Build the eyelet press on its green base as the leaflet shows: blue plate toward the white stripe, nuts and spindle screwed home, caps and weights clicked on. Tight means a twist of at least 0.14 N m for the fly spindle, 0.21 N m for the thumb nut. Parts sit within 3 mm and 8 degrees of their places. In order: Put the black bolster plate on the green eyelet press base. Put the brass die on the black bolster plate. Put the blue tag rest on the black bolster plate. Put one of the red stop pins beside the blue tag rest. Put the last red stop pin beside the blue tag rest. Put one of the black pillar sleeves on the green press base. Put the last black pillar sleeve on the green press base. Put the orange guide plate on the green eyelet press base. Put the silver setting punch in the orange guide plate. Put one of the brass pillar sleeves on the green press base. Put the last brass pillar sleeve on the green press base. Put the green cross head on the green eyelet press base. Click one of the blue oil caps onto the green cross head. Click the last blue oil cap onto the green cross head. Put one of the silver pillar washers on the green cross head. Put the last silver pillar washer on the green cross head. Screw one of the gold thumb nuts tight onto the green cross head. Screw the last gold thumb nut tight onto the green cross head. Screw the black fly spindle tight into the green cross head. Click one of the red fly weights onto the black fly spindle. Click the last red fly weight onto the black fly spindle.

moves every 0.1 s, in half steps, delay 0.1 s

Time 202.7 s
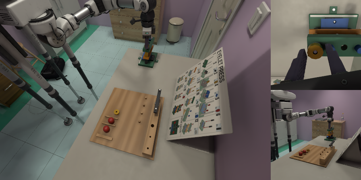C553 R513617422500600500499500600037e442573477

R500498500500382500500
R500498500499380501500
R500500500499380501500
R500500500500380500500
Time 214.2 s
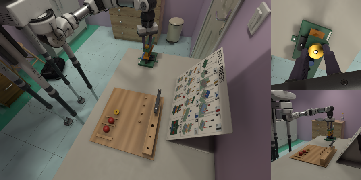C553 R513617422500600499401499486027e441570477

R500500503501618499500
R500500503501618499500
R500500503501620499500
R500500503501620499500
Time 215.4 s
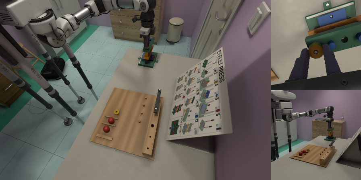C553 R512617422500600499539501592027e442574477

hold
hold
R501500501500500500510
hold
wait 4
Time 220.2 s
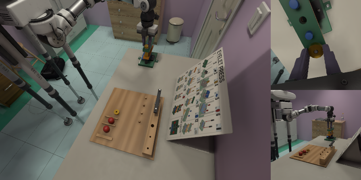C553 R513617422500600499583500444027e439557475

R500502500500612500500
R499502501501612499500
R499502501501612499500
R499502501500612500500
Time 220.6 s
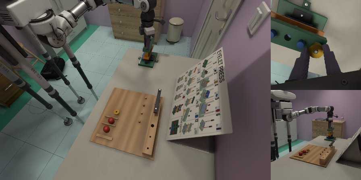C553 R513617422500600499518499402027e440562476

R499502501500612500500
R499502501500610500500
R499502501500610500500
R499502501500610500500
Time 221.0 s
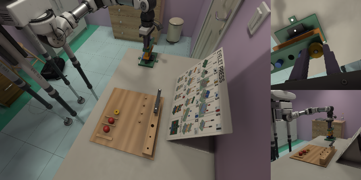C553 R513617422500600499443499418027e441566477

R499502501501612499500
R500502503501612499500
R500502503503608500500
R500502503503592500500e506520500
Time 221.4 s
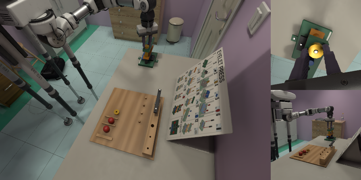C553 R513617422500600499401500483027e441569477

R500500503500576500500
R500500503500566500500
R500500503501560499500
R500500503501538499500
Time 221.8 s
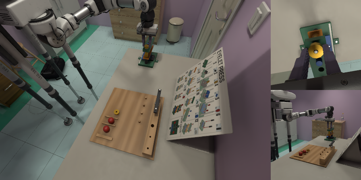C553 R513617422499600499407500536027e442572477

R500500503501516499500
hold
hold
R500500503500512500500
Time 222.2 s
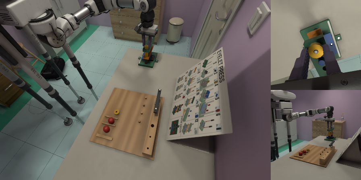C553 R513617422500600499412500547027e442573477

R500500503500524500500
R500500503500542500500
R500500503501556499500
R500500503501562499500
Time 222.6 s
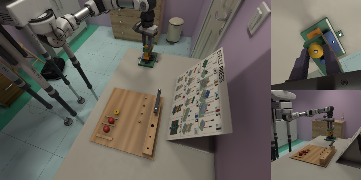C553 R512617422500600499424500565027e442573477

R500500503501560499500
R500500503501540501500
hold
hold
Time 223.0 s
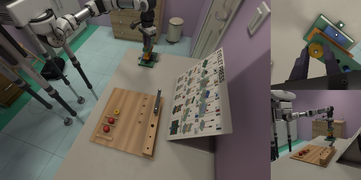C553 R512617422499600499449501586027e442574477

hold
R500500503501522499500
R500500503501544499500
R500500503501554499500e497484500
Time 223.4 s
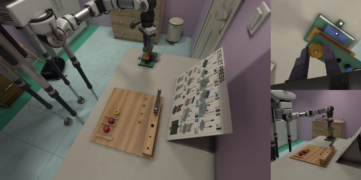C553 R512617422500600499458501591027e442574477

R500500503501552499500e494474500
R500500503501534499500
hold
R500500503501504501500
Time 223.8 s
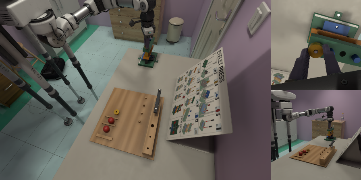C553 R512617422500600499485501599027e441571478

hold
hold
R500500503500522500500
R500500503501544499500
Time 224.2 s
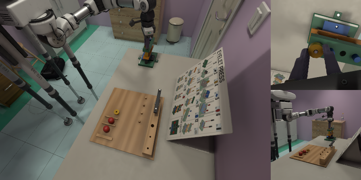C553 R512617422500600499486501599027e442571477

R500500503501554499500
R500500503501552499500
R500500503501534501500
R500500503501516501500
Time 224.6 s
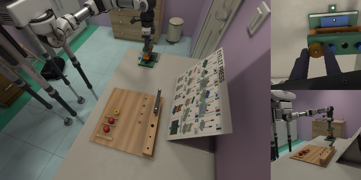C553 R512617422500600499521501598027e442572478

hold
hold
R500500503501502499510
hold
hold
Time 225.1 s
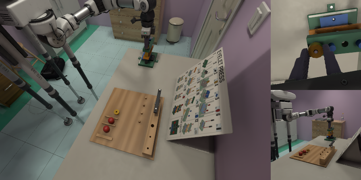C553 R512617422500600499523501597027e442573477

hold
R501500499500500500500
hold
hold
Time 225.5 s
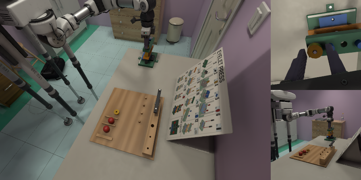C553 R513617422500600499524500597037e442572478

hold
R499482499
R497466494500498500500
R489462479500488500500
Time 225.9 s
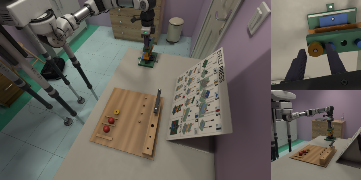C553 R513615422500600499524501597037e442572477

R480472460500474500500
R468494432500458500500
R457518408501444501504
R449536393501436501500
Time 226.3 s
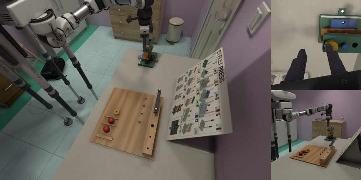C553 R507611412500600500502500600037e443568475

R446542387500430500500
R443544385500428500500
R445544383499428501500
R445544383497430500500
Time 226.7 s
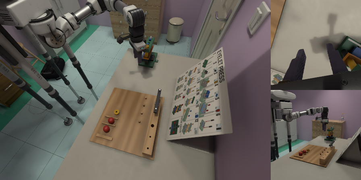C553 R496619389500600501454499589041e450567468

R445544386497428500500
R445544386500428500500
R445544383500428500500
R445544383497428500500
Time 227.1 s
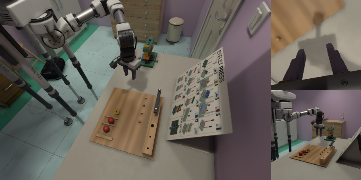C553 R485629365499600502417498556041e460566454

R445544386497428500500
R445544386497430500500
R446542387500432500500
R453536401500438500500
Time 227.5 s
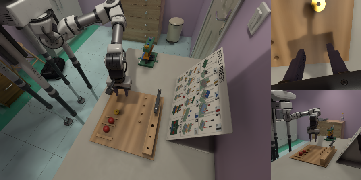C553 R473638342499600501400499509041e469566434

R460532419499450499500
R477530448499468499500
R488530472497482500500
R497520492
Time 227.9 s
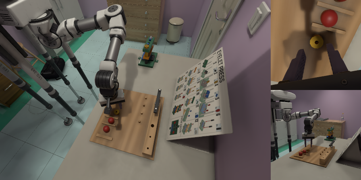C553 R466645327499600501402499478041e473568416

hold
hold
R500508500
R500518500
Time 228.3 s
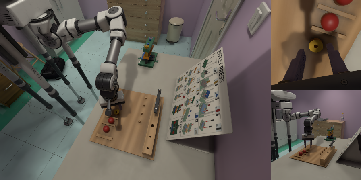C553 R466646327499600500403499476041e473570415

R500524500
R500526500
R500522500
R500514500
